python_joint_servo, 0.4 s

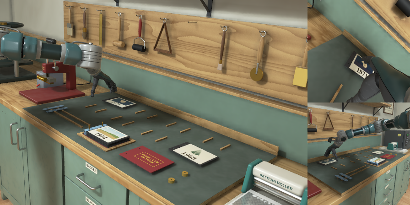R joints 77 56 -92 87 47 -58 71, 644 -315 92, 2 2 -100, 92 -40 2, 96, tips 15 -12 122, 24 127 113, 3 127 120, -15 127 113, -28 76 109. Torso joints 710. Base. Camera -919 -1043 612, 92 25 -31, 29 -96 6
arm.servo_j([1.343, 0.976, -1.608, 1.521, 0.819, -1.010, 1.236])
arm.gripper.move(0.096)
arm.move_thumb(0.015, -0.012, 0.122)
arm.move_index(0.024, 0.127, 0.113)
arm.move_middle(0.003, 0.127, 0.120)
arm.move_ring(-0.015, 0.127, 0.113)
arm.move_little(-0.028, 0.076, 0.109)
torso.move(0.710)
base.move(0.000, 0.000, 0.000)

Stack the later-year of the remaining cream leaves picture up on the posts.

arm.servo_j([1.316, 0.840, -1.564, 1.023, 1.084, -0.766, 0.775])
arm.move_ring(-0.015, 0.127, 0.112)
